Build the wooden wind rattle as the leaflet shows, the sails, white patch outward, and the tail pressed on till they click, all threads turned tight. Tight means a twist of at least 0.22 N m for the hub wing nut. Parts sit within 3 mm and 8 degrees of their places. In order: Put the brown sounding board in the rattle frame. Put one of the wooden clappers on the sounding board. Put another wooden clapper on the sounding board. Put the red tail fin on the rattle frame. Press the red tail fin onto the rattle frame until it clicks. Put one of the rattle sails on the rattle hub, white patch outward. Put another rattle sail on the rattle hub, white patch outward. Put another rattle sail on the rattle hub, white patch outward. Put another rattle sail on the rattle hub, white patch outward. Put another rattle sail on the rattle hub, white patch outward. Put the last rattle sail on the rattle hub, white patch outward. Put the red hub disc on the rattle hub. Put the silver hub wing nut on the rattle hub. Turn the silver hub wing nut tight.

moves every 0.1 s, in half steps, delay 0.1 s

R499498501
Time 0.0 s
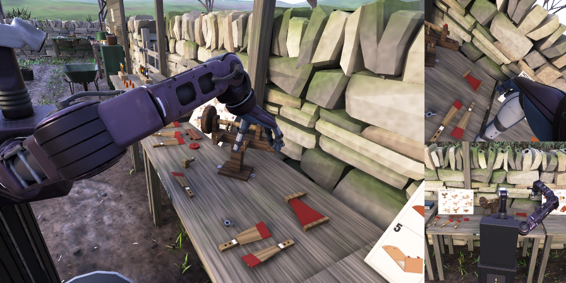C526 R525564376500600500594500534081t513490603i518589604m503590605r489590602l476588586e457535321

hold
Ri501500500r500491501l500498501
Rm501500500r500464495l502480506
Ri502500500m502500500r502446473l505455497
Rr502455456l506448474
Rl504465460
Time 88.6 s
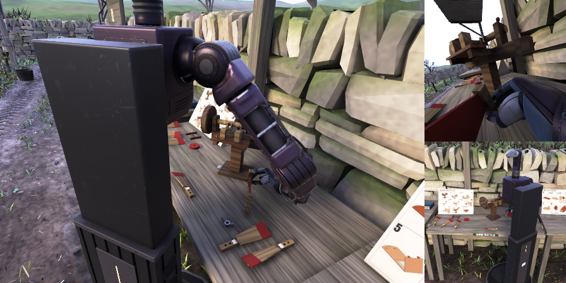C526 R541637447417548528517474595012t512525604i520550605m505550605r491536547l482535542e548578375

Rt503519494i498492497
Rt503515495i499493498m500491496
hold
Rt503516495i499494498
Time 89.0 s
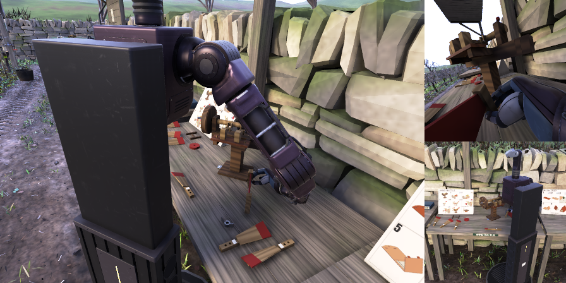C526 R541637447417548528517474595013t512525604i520550605m505550605r491536547l482535542e549578375

hold
hold
hold
hold
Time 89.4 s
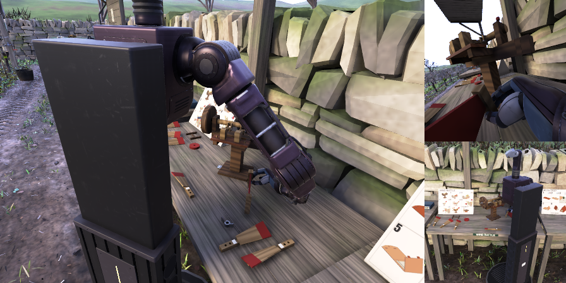C526 R541637447417548528516474595013t513524604i519550605m506550605r491536547l482535542e549578375

R500500500
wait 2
Rt503519494i499493498m499490496
Rt503517495i499494498m499491496
R499500501499500501500
R499506504496500501500
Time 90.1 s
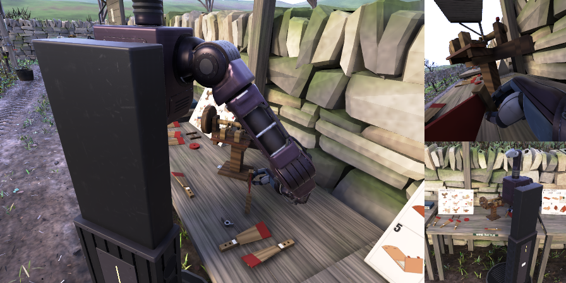C526 R541637447417548528516474595013t513524604i520550606m505550605r491536547l482535542e549578375

R498512507494498503500
R498514507494498503500t503518494e491512520
R500512506t503520493i499493497m500490495e488514517
R500512503497500500500t503522492i499492497m500489494e487512513
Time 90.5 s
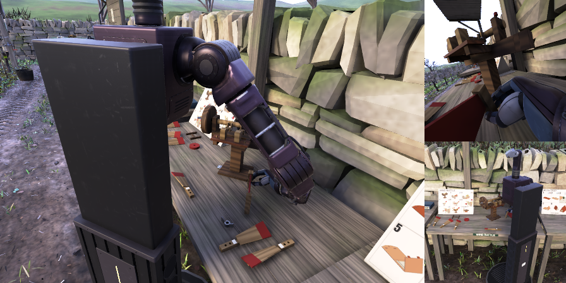C526 R541640448416548525516477596013t513524604i519550605m505550605r491536547l482535542e547580378

R499510501t503523491i499491497m499488494e491510511
hold
hold
hold
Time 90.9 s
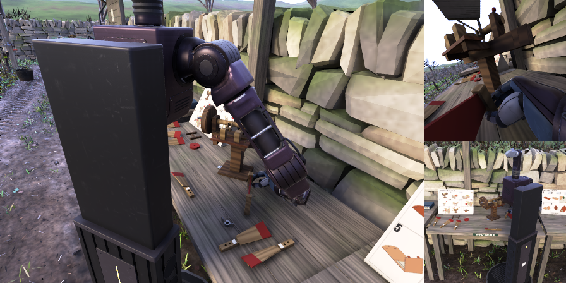C526 R541641448416548525516478596012t513525604i520550605m505550604r491536547l482535542e546581379

Rt501512497i499495499m500494498
Rt500499500i500499500m501500500
Rt500498500i500502500m500502500
Rt500496500i500504500m500504500
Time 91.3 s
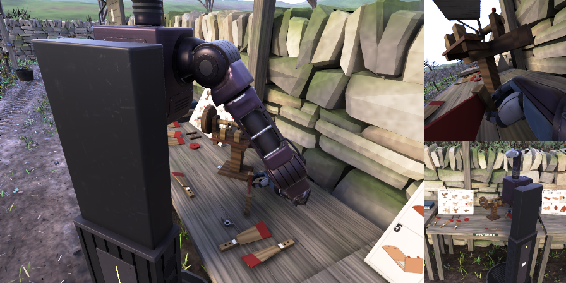C526 R541641448416548525516478596016t513523605i520551606m505551605r491536547l482535542e546581379

Rt500491500i500513500m500511500r500500501l500500501
Rt500490500i500513500m500512500r500498505l500498504
Rt500494500i500509499m501509500r500499504l500499503
Rt500499500r500498504l501498505
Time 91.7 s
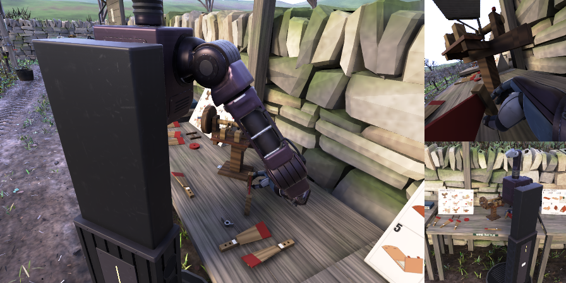C526 R541641448416548525516478596036t513514605i520564606m505563605r491534550l481534545e546581379

Rt500501500r500499504l500500503
Rr500499504
Rr500501503l500500501
Rr500500502l501500501
